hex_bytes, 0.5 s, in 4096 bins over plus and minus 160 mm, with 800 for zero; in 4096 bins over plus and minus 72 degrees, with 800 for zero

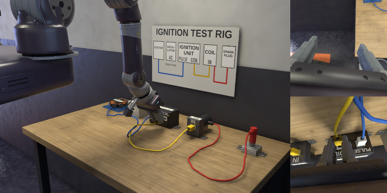R 45 385 1017, 38 82 42, -74 0 68, 19. L -554 137 1117, 34 73 59, 65 28 -71, 94. Base. Camera 437, 0 28 96, 100 1 0

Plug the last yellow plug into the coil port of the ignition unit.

7C3805823803806804FFF8028037FF800800800000800800800
